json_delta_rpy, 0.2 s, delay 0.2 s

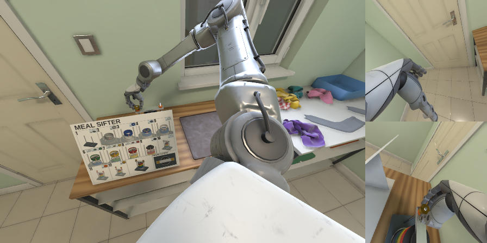R 637 -325 203, 0 1 -100, 88 47 0, 21, tips 15 31 133, 26 69 135, 6 68 134, -11 47 60. L 490 449 372, 0 0 -100, -100 0 0, 104, tips 9 10 133, 25 -112 135, 6 -113 135, -11 -113 131. Base. Head -51 45. Camera 105 -63 626, 44 -55 -71, -78 -62 0

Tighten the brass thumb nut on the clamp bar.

{"right": {"position": {"x": -0.4, "y": -0.2, "z": 0.1}, "rotation": {"roll": 0.0, "pitch": 0.2, "yaw": -0.1}, "grip": 0.06}, "left": {"position": {"x": 0.2, "y": -0.1, "z": 0.0}}}
